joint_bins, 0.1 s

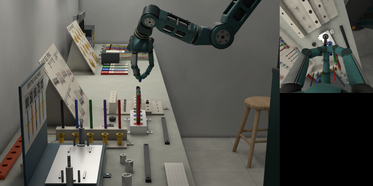R joints -68 28 85 -35 -92 -125, 320 417 180, 0 0 -100, -100 -8 0, 4, tips 0 -9 152, 10 6 152, -9 5 152. Torso joints 792. Base. Camera -1227 1226 564, 86 -45 -25, -46 -89 1

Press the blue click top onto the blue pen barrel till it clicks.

122 131 122 126 127 134 0 128 128 128 128 128 128 128 128 128 128 128 128 128
